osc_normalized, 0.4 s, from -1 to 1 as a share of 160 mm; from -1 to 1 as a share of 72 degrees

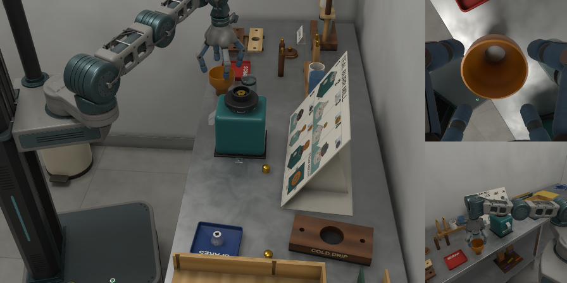R 559 165 119, 0 0 -100, 6 -100 0, 102, tips 0 -61 157, 60 0 157, 0 60 157, -59 0 157. Base. Camera 287 -1358 1057, 11 76 -64, 98 -18 -3

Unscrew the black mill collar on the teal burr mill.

[0.012, -0.427, 0.440, -0.003, -0.001, -0.218, -0.29, 0.000, 0.000, 0.000, -0.008, 0.000, 0.000, 0.000, 0.000, 0.000, 0.007, 0.000, 0.000, 0.000, 0.000, 0.000]
